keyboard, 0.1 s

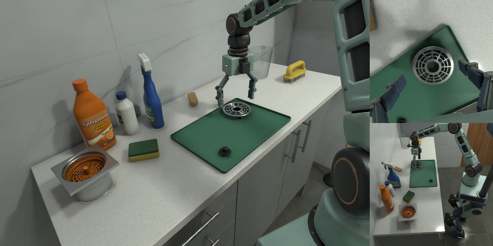R 163 417 766, -1 100 -1, 92 1 39, 126. Base. Camera 474, -5 55 84, 100 9 0

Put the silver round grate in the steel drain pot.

-
